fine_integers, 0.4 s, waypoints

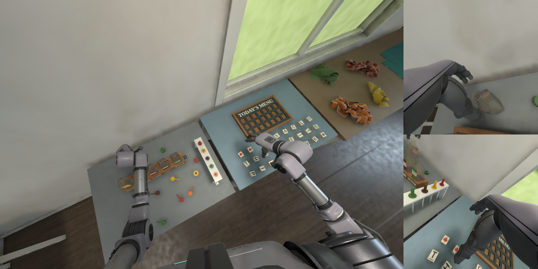R 350 -330 1092, 0 0 -100, 91 42 0, 96, tips 15 -12 123, 26 105 124, 5 106 125, -16 106 122, -40 102 103. L 497 369 955, 0 0 -100, -77 -63 0, 79, tips 15 1 125, 25 -94 125, 5 -94 125, -11 -40 66, -27 -38 59. Base. Camera 215 -11 1789, 36 -7 -93, -20 -98 0
35042,-32994,109164,16891,26486,-7,9600,1502,-1208,12305,2592,10545,12443,500,10635,12531,-1610,10621,12173,-3973,10203,10318,49716,36877,95499,28372,-13437,-25,7935,1515,55,12455,2481,-9401,12547,500,-9360,12542,-1131,-4012,6581,-2706,-3765,5918,0,0,0

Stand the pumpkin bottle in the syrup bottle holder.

35027,-33001,109162,16892,26488,-9,9600,1499,-1201,12307,2591,10539,12445,500,10631,12533,-1610,10615,12175,-3972,10200,10320,49635,36899,90122,28367,-13441,-48,6515,1524,-633,12457,2445,-8521,12546,500,-8485,12542,-1139,-4010,6591,-2733,-3759,5927,-16,16,1
